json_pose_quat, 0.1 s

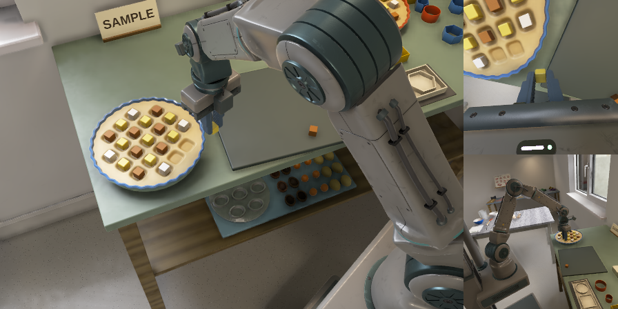R 547 -12 92, 0 0 -100, -7 -100 0, 17. Camera 107 407 829, 40 -43 -81, -73 -68 1
{"arm": {"position": [0.547, -0.012, 0.092], "rotation": [0.002, 0.999, -0.037, 0.000], "gripper": 0.017}}

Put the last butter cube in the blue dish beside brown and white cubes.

{"arm": {"position": [0.566, 0.037, 0.087], "rotation": [-0.002, 1.000, 0.015, 0.001]}}
